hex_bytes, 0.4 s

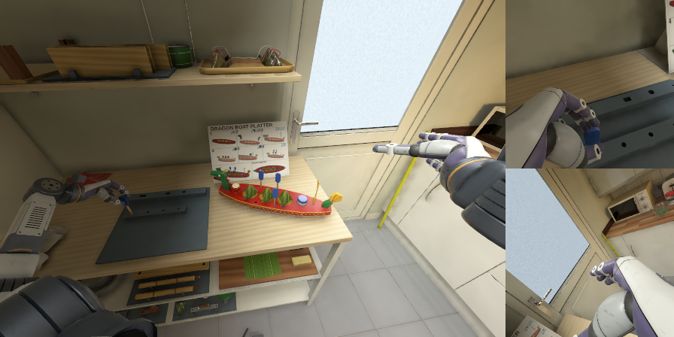R 299 185 316, -29 33 90, 95 -1 31, 96, tips 15 -12 123, 21 106 124, 4 106 125, -13 107 122, -28 104 102. L -524 555 507, 53 85 7, 14 0 -99, 20, tips 15 -29 124, 24 -64 126, 7 -65 125, -10 -40 66, -22 -39 59. Base. Head 24 38. Camera 673, 0 62 79, 100 0 0

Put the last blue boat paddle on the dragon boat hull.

800800800800800800000800800800800800800800800800800800800800800800800800800800800800EA08017BD8008078627F5801836800800800800800800800800800800800800
